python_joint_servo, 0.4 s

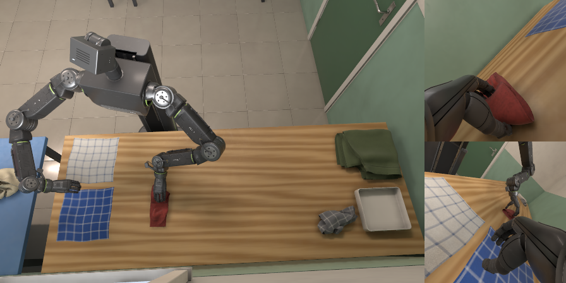R joints 65 49 -81 77 123 -74 -94, 484 -203 874, -5 13 -99, -34 93 14, 35, tips 12 16 105, 18 63 105, 3 63 105, -11 64 102, -23 65 92. L joints 56 58 -109 125 -9 -72 107, 419 208 801, 23 2 -97, -97 -11 -23, 60, tips 12 -5 105, 17 -77 106, 3 -78 105, -11 -76 102, -23 -77 91. Torso joints 740. Base. Camera 646 539 2217, -37 -8 -92, -20 98 0
right.servo_j([1.140, 0.852, -1.420, 1.347, 2.143, -1.300, -1.634])
right.gripper.move(0.035)
right.move_thumb(0.012, 0.016, 0.105)
right.move_index(0.018, 0.063, 0.105)
right.move_middle(0.003, 0.063, 0.105)
right.move_ring(-0.011, 0.064, 0.102)
right.move_little(-0.023, 0.065, 0.092)
left.servo_j([0.986, 1.013, -1.896, 2.186, -0.158, -1.265, 1.876])
left.gripper.move(0.060)
left.move_thumb(0.012, -0.005, 0.105)
left.move_index(0.017, -0.077, 0.106)
left.move_middle(0.003, -0.078, 0.105)
left.move_ring(-0.011, -0.076, 0.102)
left.move_little(-0.023, -0.077, 0.091)
torso.move(0.740)
base.move(0.000, 0.000, 0.000)

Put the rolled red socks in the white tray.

right.servo_j([1.140, 0.851, -1.420, 1.346, 2.143, -1.300, -1.634])
right.move_ring(-0.010, 0.064, 0.102)
left.servo_j([0.968, 1.002, -1.897, 2.164, -0.220, -1.275, 1.899])
left.gripper.move(0.040)
left.move_thumb(0.013, -0.019, 0.104)
left.move_index(0.017, -0.068, 0.106)
left.move_middle(0.003, -0.070, 0.105)
left.move_ring(-0.011, -0.069, 0.102)
left.move_little(-0.023, -0.071, 0.092)
